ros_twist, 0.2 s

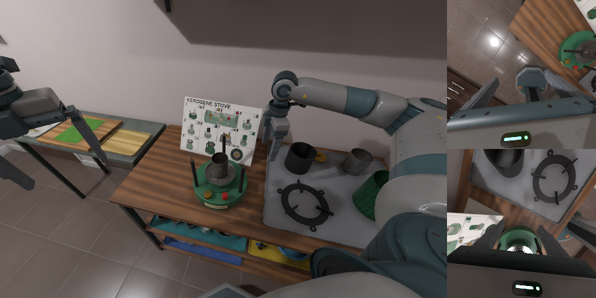R 512 -381 220, -1 0 -100, -95 32 1, 93. L 483 205 396, 0 0 -100, 20 -98 0, 128. Base. Camera 132 -31 689, 67 -27 -70, -37 -93 0

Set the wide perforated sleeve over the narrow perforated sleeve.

right_twist: {linear: {x: -0.057, y: -0.233, z: -0.021}, angular: {x: 0.00, y: 0.00, z: 0.00}}
right_gripper: {position: 0.100}
left_twist: {linear: {x: 0.000, y: 0.000, z: 0.000}, angular: {x: 0.00, y: 0.00, z: 0.00}}
left_gripper: {position: 0.128}
cmd_vel: {linear: {x: 0.000, y: 0.000}, angular: {z: 0.00}}
